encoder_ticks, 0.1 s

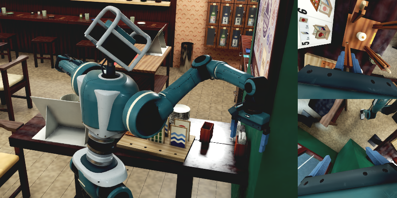R joints 116 -3 78 106 61 94 73, 257 -524 1202, 0 0 -100, 0 100 0, 110. L joints 60 90 -79 91 90 -70 -50, 353 554 923, 1 0 -100, 78 62 1, 18. Torso joints 463. Base. Camera -639 -1062 1800, 58 70 -41, 78 -63 3
3370,2016,2940,3255,2747,3119,2878,110,2726,3074,1148,3085,3068,1253,1475,18,463,0,0,2048

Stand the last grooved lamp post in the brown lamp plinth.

3370,2016,2940,3255,2747,3119,2878,110,2723,3075,1146,3090,3067,1257,1479,1,463,0,0,2048
